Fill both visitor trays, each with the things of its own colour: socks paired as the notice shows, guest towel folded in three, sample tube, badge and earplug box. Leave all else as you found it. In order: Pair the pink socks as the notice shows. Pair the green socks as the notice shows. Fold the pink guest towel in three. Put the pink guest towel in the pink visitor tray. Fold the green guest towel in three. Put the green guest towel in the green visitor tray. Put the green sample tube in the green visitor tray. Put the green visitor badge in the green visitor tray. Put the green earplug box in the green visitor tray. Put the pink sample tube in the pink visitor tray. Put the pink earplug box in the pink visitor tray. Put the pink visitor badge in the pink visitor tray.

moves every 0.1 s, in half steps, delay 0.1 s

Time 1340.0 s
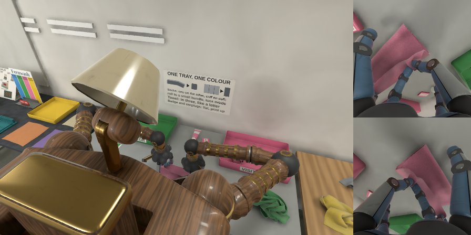C536 R522752451509597523402504521001t500490679i616500677m500511679r384500677e609666392 L478753468508597523405501531001t500511678i616500677m501490676r385500677e375661481

R496512482501500498500 L495510484501500498500
R497510488 L495508486
R496504492 L496506492
R498500496 L498502496502500501500
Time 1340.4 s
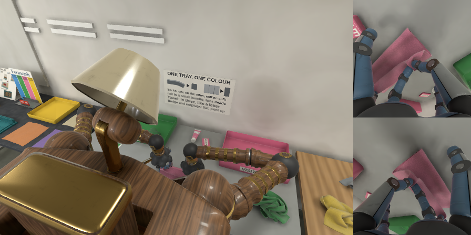C536 R521755448509597524402504521001t500490679i616500677m500510679r384500677e609668391 L477755465509597524405502531001t500511678i616500677m501490676r385500677e374663480

hold
L500498497
hold
R498500496 L500500497
R497502493503500500500 L499502494501500498500
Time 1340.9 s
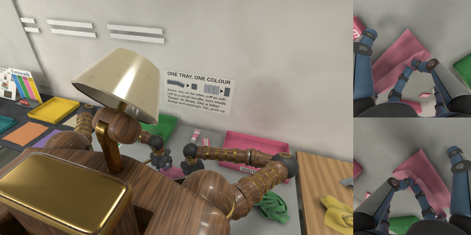C536 R521755448509597523402504521001t500490679i616500677m500510679r384500677e609668391 L477755465509597524405501531001t500511678i616500677m501490676r385500677e375663481

R495504489 L497504490
R495506484503500500500 L495506484501500498500
R493506483503500500500 L493508483503500500500
R493508483503500500500 L495508484503500500500
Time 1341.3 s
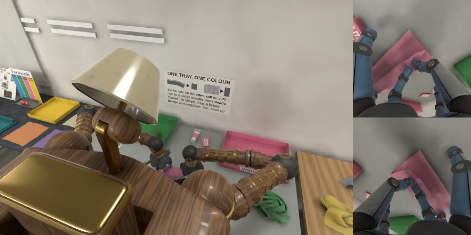C536 R521756446509596525402504521001t500490679i616500677m500510679r384500677e609669391 L476756463510596525405502530001t500511678i616500677m501490676r385500677e374665480

R496508482503500500500e497502500 L495508484501500498500
R496508482503500500500 L495508484501500498500
R495506484501500498500 L496506485503500500500
R495504489501500498500 L497506488503500500500
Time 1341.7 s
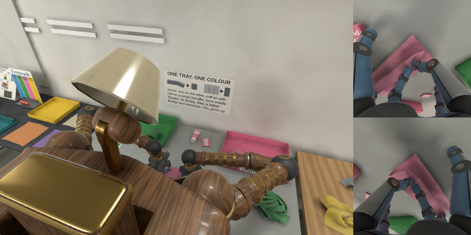C536 R519758443510596527402504521001t500490679i616500677m500510679r384500677e609670391 L475758460510596526405502531002t500511678i616500677m501490676r385500677e374667480

R497502493
L500500497
hold
hold
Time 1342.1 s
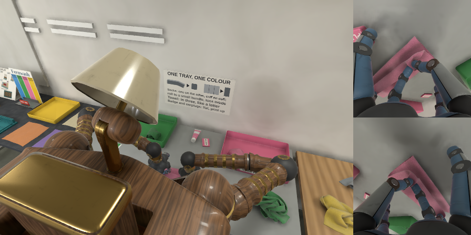C536 R519759441510596528402505521001t500490679i616500677m500510679r384500677e608671391 L475759459511596527405502531002t500511678i616500677m501490676r385500677e375668480

hold
R501498496t500514491i503500498m500480487r497500498 L495498496t500489493i503500499m499514491r497500499
R503498492499500502500t500500496i514500492m500496494r485500492 L492498497497500500500t500502497i514500492m499500497r485500492
R504498491496500502500t500482501i520500489m500515499r478500487 L489498495t500515500i524500485m499484501r479500487
R505498489t500477501i526500483m500521500r478500486 L487498493496500502500t500520501i522500486m499478503r476500484
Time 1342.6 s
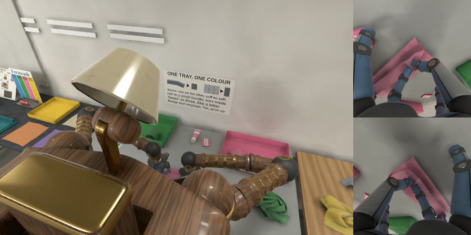C536 R519759441510596527402504521003t500488678i623500674m500511678r377500673e609671390 L474759459510596526405502530004t500513677i623500674m501490675r377500674e374668480

R505498489496502502500t500479501i517500488m500523502r482500487 L488498496496500502500t500519502i516500489m499477504r481500486
R503496492493502503500t500491499m500513502r489500491 L491496499496500502500t500509501i510500493m500488502
R504496495493502503500t500499499i505500496m500505501 L494494498493500503500i506500495m500496501
R504494495496502502500 L494494498493500503500
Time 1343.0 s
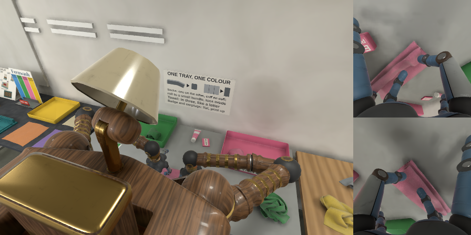C536 R520758439508597523402503521046t500467679i643500660m500532679r356500659e610671388 L471759458509597523405501530045t500533679i644500659m500468679r355500658e371667479

R504494495496502502500 L494496498493500503500t500499500
R504496495493502503500 L496496499494500501500i502500498
R502496497493502503500 L496496499496500502500e499488502
R501496498496502502500 L496496499496500502500
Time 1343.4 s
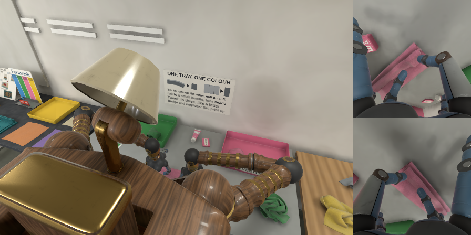C536 R521758438507598518403503523045t500468679i644500659m500532679r355500658e611670387 L470758458508598518405502530044t500532679i644500660m500468679r355500658e370666479

R501496498 L498496499
L500496497497500500500
R500498497499500502500
hold
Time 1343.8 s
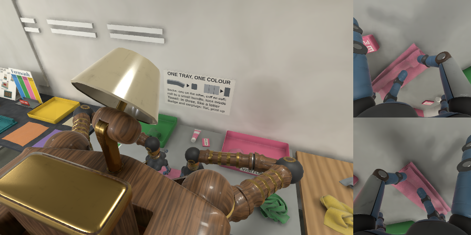C536 R521757438506598517403502524045t500468679i644500659m500532679r355500658e611670387 L470758458507598516405501530044t500532679i644500660m500468679r355500658e370664479

hold
R500502503498502499500 L502502504499500502500
R502504511494504501500 L507504510496500502500
R502506521493504503500 L513506517493500503500
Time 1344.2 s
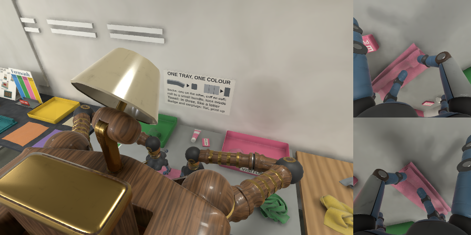C536 R522758439506599515403502524045t500468679i644500659m500532679r355500658e611670387 L470758458506599515405501531044t500532679i644500660m500468679r355500658e370664479

R503508527492504504500 L515506521490502503500
R504510528489506505500 L515508523489502505500
R505510531489506505500 L516510526489500505500
R505512531490504503500 L516512526490500503500
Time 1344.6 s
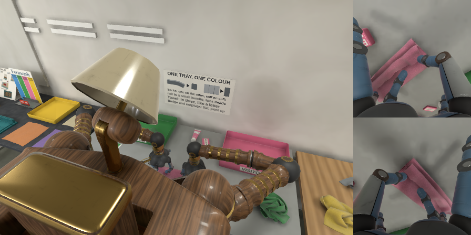C536 R523760445503600508404501528045t500468679i644500659m500532679r354500658e610671389 L474760463503600508405500531044t500532679i644500660m500468679r354500658e373665480

R504516528493504503500 L517516525493502503500
R502520524493504503500e487512515 L514520522493502503500
R502522521496504502500e488510513 L512520518496500502500
R501522513497504500500 L509520511497500500500
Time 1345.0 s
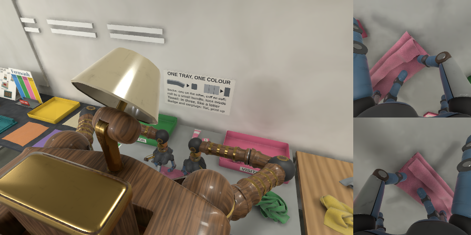C536 R523764451501600501405501531045t500468679i644500659m500532679r354500658e607673392 L477764469500600501405500532044t500532679i644500660m500468679r354500658e377667481

R501520506499502502500 L505520506
R500516500 L500516500500498500500
R498510496 L498510496
R498504496
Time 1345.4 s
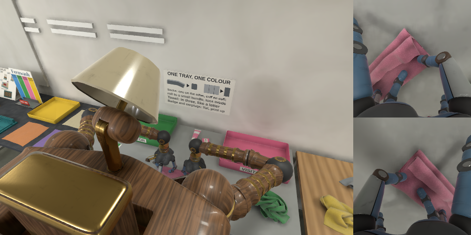C536 R524768452500600500405500532044t500468679i644500659m500532679r354500658e606676393 L478768470500600500405500532044t500532679i644500660m500468679r354500658e378670481

L498500496
R500500497m500499500
hold
L500500497
R499498494 L499498494
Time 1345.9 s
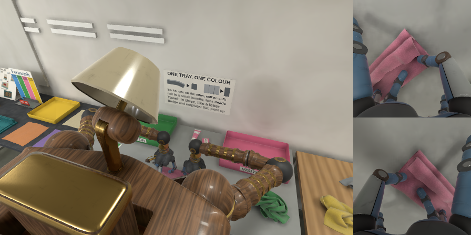C536 R523769452500600500405500532044t500468679i644500659m500532679r354500658e606677392 L478769470500600500405500532044t500532679i644500660m500468679r354500658e378670481

R497498490 L497498490
R495496486t500500501 L495496486e502496501
R492496484 L495496484e502496501
R493496483m501501500 L494496481e500500500
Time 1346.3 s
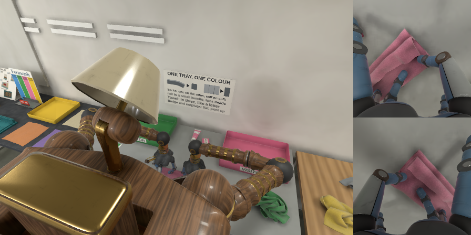C536 R523768450500600500405500532043t500468679i644500659m500531679r354500658e606677392 L477768468500600500405500532044t500532679i644500660m500468679r354500658e378670481

R492498480 L492498480e498502499
R492498480m500501500 L491500479
R492500480 L492500477
R494500478 L494498478
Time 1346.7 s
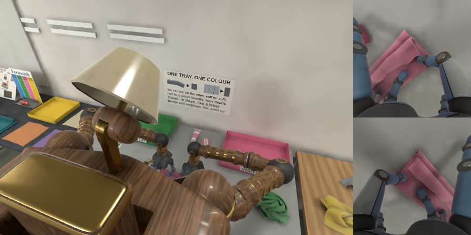C536 R521768446500600500405500532044t500468679i644500659m500532679r354500658e607677391 L476768464500600500405500532044t500532679i644500660m500468679r354500658e377670480

R495498479t500500499 L492498480
R492498480 L492498480
R492500480 L492498480
R494498481 L492498480
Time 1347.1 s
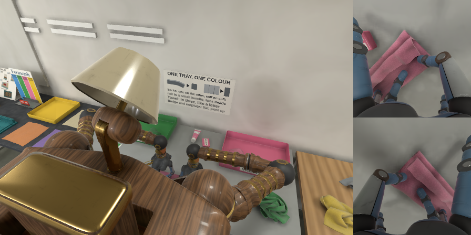C536 R520768442500600500405500532044t500468679i644500659m500532679r354500658e608678390 L474768459500600500405500532044t500532679i644500660m500468679r354500658e376670480

R494494481e502492501 L492496480
R494492481e500490503 L492494480
R496490482e501496498 L491492481
R497488483e502498497 L491488481
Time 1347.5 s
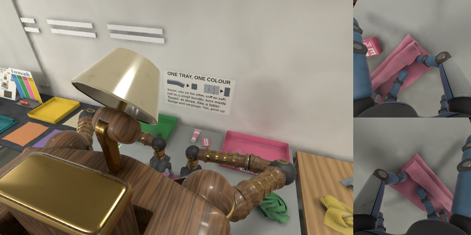C536 R519767438500600500405500532044t500468678i644500659m500532679r354500658e608677390 L473767455500600500405500532044t500532679i644500660m500468679r354500658e375671480

R496486485 L492486484
R498482486 L492484487
R500480490 L494482491
R502482494 L496480495e500482503
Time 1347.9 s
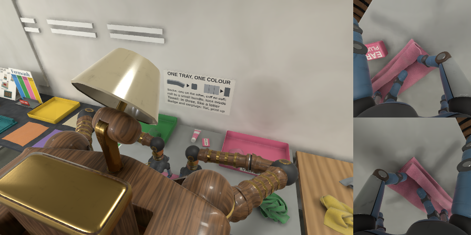C536 R518764435500600501405500532044t500468678i644500659m500532679r354500658e609675388 L471764452500600500405500531044t500532679i644500660m500468679r354500658e374669480

R502482494 L497478498
R502482497 L497480498
R501484498 L497484498
R500488497 L497488500
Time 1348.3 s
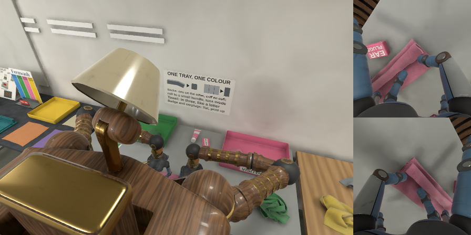C536 R519760435500600500405500532044t500468678i644500659m500532679r354500658e610673388 L470760452500600500405500532044t500532679i644500660m500468679r354500658e373666480

R500492497 L497492500
hold
L500498497
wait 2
R502498504t500498500m500502500 L500498503500502500500t500502500m500498500
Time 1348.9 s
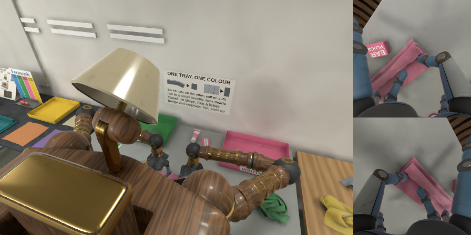C536 R519759434500600500405500532044t500468678i644500659m500532679r354500658e610672388 L470759452500600500405500532044t500532679i644500660m500468679r354500658e372665480

R506498509 L501498508
R508498513 L501498516500502500500
R510498520 L502498521500504500500
R511498523 L501498523500504500500
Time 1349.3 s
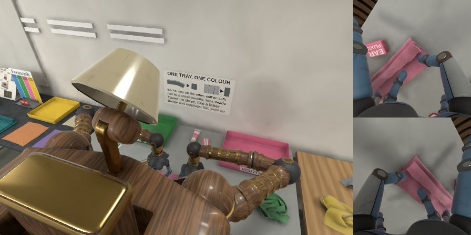C536 R520758436500600500405500532047t500466679i644500659m500534679r354500658e610672388 L470758454500600500406500533047t500533679i644500660m500466679r354500658e372665480

R512498521 L501498523500504500500
R512498521 L502498521500504500500
R512498521 L503498520
R507498515 L503500517500502500500
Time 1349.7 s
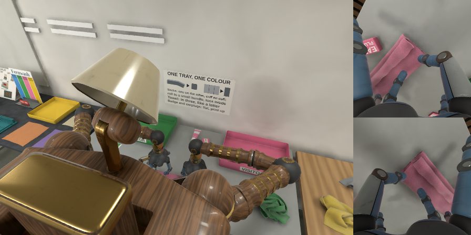C536 R523758442500600500405500532048t500466679i644500659m500534679r354500658e610672388 L471758460500600500407500536048t500534679i644500660m500466679r354500658e372664480

R504498508 L500500510
hold
hold
hold
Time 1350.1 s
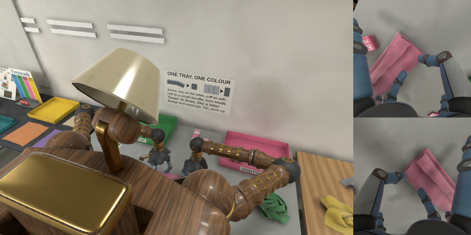C536 R524758444500600500405500532048t500466679i644500659m500534679r354500658e610671388 L471758462500600499407500537048t500534679i644500660m500466679r354500658e372664480

R499512504 L500510503
R499524509e491512509 L501522506503498500500
R499528509e491512509 L503528507
R498526506500502500500e493514507 L501526506501498498500
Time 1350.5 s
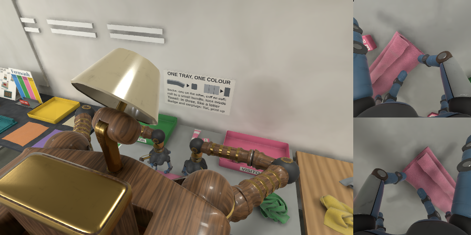C536 R524761445500600500405500532048t500466679i644500659m500534679r354500658e609673389 L471761463500600500407500536048t500534679i644500660m500466679r354500658e372665480

R498528503 L500526500
R497526500 L500526497e507512500
R498514499 L498516499e507506500
hold
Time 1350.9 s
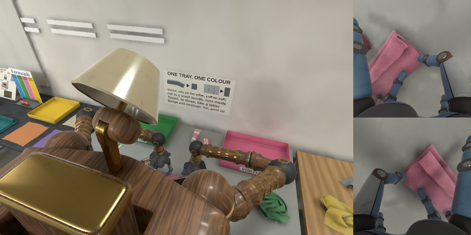C536 R524767447500600500406500533047t500466679i644500659m500534679r354500658e608676390 L472767464500600500407500536048t500533679i644500660m500466679r354500658e372668479

hold
R500500497
hold
R500504497m501501501 L501502498
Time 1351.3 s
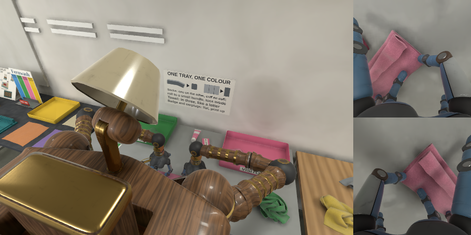C536 R524768447500600500406500533047t500466679i644500659m499533678r354500658e608676390 L471768464501600501407500536048t500533679i644500660m500466679r354500658e372669479

R500508497 L501506498
R501510498
R501508498 L498502499
L498502499m501500500
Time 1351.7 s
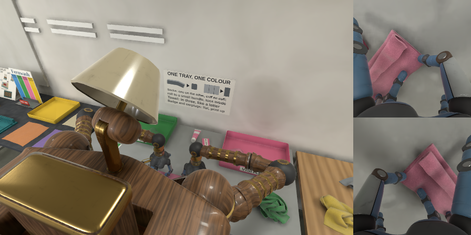C536 R524769447500600500406500533047t500466678i644500659m499533679r354500658e608677389 L472768464501600501407500536048t500533679i644500660m500466679r354500658e372669479

Rt500500501m502501501 L498504499
hold
Rm502502501 Lt500501500
Rt500499500 L500502497
hold
Lt500501501
R500506497 L498504499
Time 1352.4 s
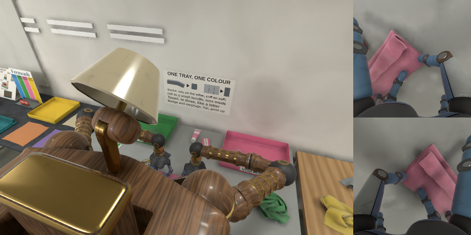C536 R524769447500600500406499533047t500466679i644500659m500533678r354500658e608677389 L472769464501600501407501536048t500534679i644500660m500467678r354500658e372669479

hold
Rm502502502
hold
Rm502503502 Lm501499501
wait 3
Rt500502500m501499501 Lt500497500i502500498m500502501
R497504498t500505500m501496500 L500502497t500494500m500504501
Rm500496500 L502502497
R496504499t500505500m500496500 L504504495t500494500m500506500
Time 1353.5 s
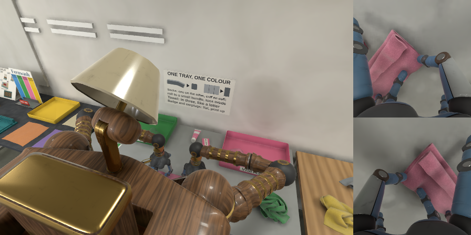C536 R523769447499600501406499533042t500469679i644500659m499531678r354500658e608677389 L472769464501600501407501536043t500530679i643500660m500468679r354500658e372670479

R496504499t500505500m501501500 L504504495t500494500m500506500
R496504499t500505500 L502502497t500494499m500507499
R496504499t500505500 L502502497t500494499m501501499
R493504500t500505500 L505504496t500494499
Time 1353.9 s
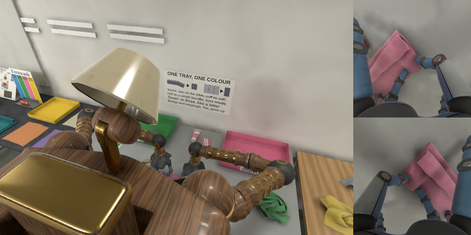C536 R523769447500600500406500533035t500474679i644500659m499529677r354500658e607678390 L473769464501600501407501535032t500524679i643500660m500472680r354500658e373670479

R493502500t500506500 L505504496t500495500
R493502500t500506500m500504502 L504502495t500495500
R493504500t500506499 L504502495t500495500
R493504500t500506499 L505504496t500495500m500498501
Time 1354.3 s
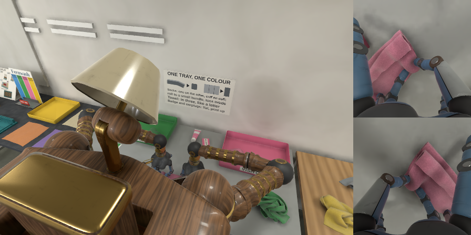C536 R521769448500600500406500533028t500480680i644500659m500529677r354500658e607678391 L474769463501600501407500535026t500519679i643500660m500473678r354500658e375670480

R493504500t500506499 L505504496t500494500
R494504501t500505500 L505502496t500494499
R494504501t500505500 L505504496t500493499
Rt500506500 Lt500493496i502500498m500507498r501500502
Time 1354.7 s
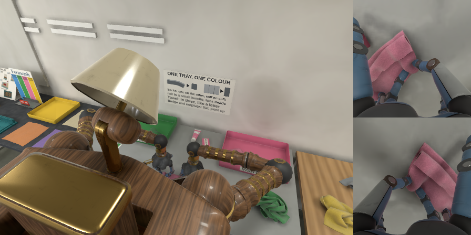C536 R520770448500600500406500533023t500485680i644500659m500529677r354500658e606678392 L475769463500600501407500536022t500514680i643500660m500472678r354500658e376671480

Rt500507499 L502502497t500489493i498500501m500515493r505500504
Rt500507499 Lt500485490i494500505m500522489r508500506
Rt500507496i501500499m500496499r501500502 Li492500506r508500506
Rt500512492i497500502m500487495r505500504 L498504499i494500505r508500506
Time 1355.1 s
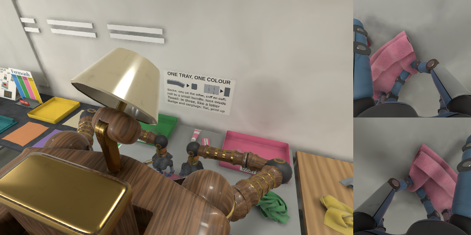C536 R520769448500600500406500533019t500491680i644500659m500529677r354500658e606678392 L475769463501600501407500536012t500510677i637500666m500478676r360500662e376671480

Rt500516489i493500506m500480491r508500506 Li495500503m500516492r508500505
Rt500513491i491500507r508500506 Li498500501r508500505
Ri493500505r508500506 Li498500501r508500505
Rt500511493i494500504r508500505 Li494500503r507500504
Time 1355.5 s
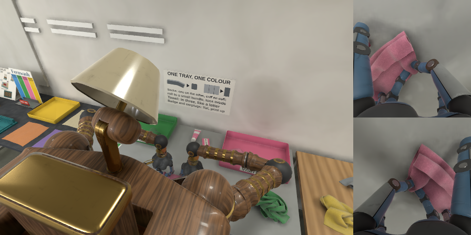C536 R520770448500600500406500533010t500495676i635500667m500525676r362500663e606678392 L475770463501600501407500536011t500509677i630500670m500479675r369500668e376671480

Ri494500504r508500505 Li494500504r507500504
Ri493500504r508500505 Li494500504r507500504
Ri494500504r507500504 Li494500503
Ri495500503r507500504 L501502498i498500501r505500503
